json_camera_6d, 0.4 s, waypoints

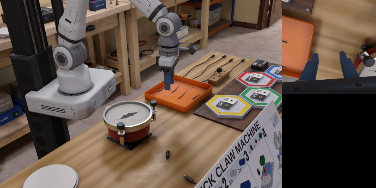R 106 -38 1140, 5 87 48, -34 47 -81, 41. Base. Camera 673, -5 -88 -48
{"arm": {"position": [0.106, -0.038, 1.140], "rotation": [0.940, 0.119, -0.319, -0.337, 0.473, -0.814], "gripper": 0.041}, "base": [0.000, 0.000, 0.000]}

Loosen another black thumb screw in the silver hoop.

{"arm": {"position": [0.043, 0.001, 1.076], "rotation": [0.770, 0.268, -0.578, -0.635, 0.398, -0.661], "gripper": 0.041}, "base": [0.000, 0.000, 0.000]}
